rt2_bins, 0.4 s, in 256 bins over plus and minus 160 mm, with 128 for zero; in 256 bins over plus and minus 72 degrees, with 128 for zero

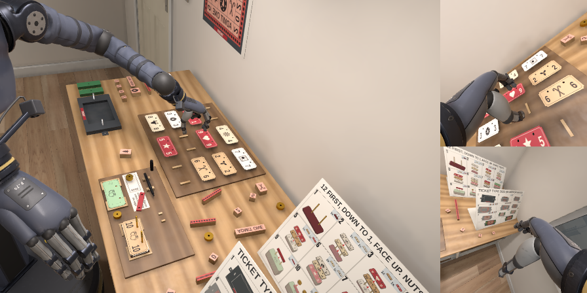R 572 -214 407, 0 0 -100, 100 0 0, 96, tips 15 -12 123, 21 106 124, 4 106 125, -13 107 122, -28 104 102. L 469 494 125, 2 1 -100, -67 -74 -3, 60, tips 15 -9 124, 24 -84 126, 6 -84 125, -10 -40 66, -21 -39 59. Base. Camera 880 -425 882, -24 73 -64, 92 39 10

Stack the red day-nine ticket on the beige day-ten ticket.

0 128 128 128 128 128 128 0 128 128 128 128 128 128 128 128 128 128 128 128 128 128 128 126 195 119 128 128 128 94 128 128 128 128 128 128 128 128 128 128 128 128 128 128 128 128 128 128
